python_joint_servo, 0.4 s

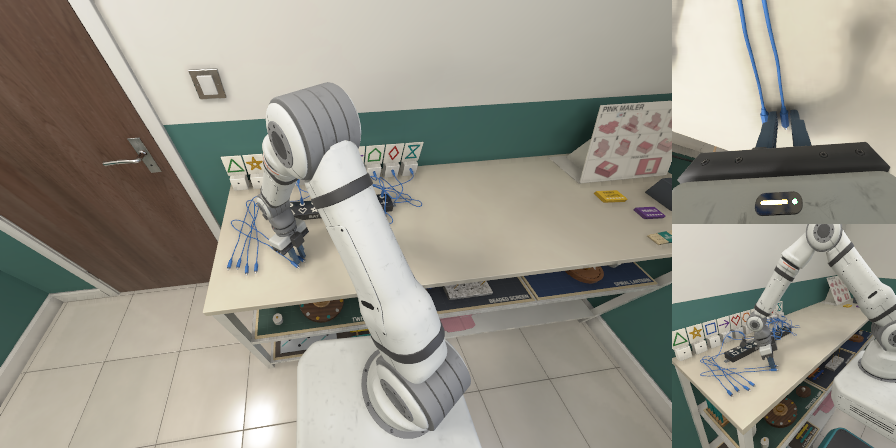R joints -32 37 112 -6 46 169, 440 222 14, -17 -19 -97, 74 -67 0, 17. Torso joints 519. Base. Camera 0 143 687, 64 -6 -76, -9 -100 0
arm.servo_j([-0.564, 0.647, 1.946, -0.098, 0.804, 2.944])
arm.gripper.move(0.017)
torso.move(0.519)
base.move(0.000, 0.000, 0.000)

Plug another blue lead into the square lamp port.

arm.servo_j([-0.563, 0.654, 1.946, -0.100, 0.798, 2.945])
arm.gripper.move(0.000)
